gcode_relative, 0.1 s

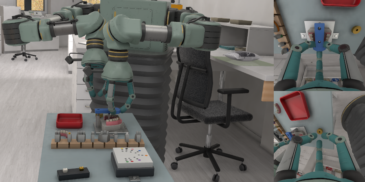R 416 -47 81, 30 13 -94, -91 35 -24, 15, tips 0 -15 146, 13 7 147, -14 8 147. L 537 58 68, 0 0 -100, -61 -79 0, 22, tips 0 19 146, 16 -9 147, -16 -9 146. Base. Camera 1608 321 381, -96 -18 -22, -20 98 6

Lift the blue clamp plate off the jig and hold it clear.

T1 G91 G1 X0.0 Y0.0 Z0.0 A2.0 B1.2 C-6.7 S14.8
T2 G91 G1 X-0.2 Y0.1 Z4.9 A0.0 B0.0 C0.0 S7.0
T2 M100 (thumb) 0.0 1.8 1.0
T2 M100 (index) 2.3 -1.5 1.3
T2 M100 (middle) -1.8 -1.0 1.3
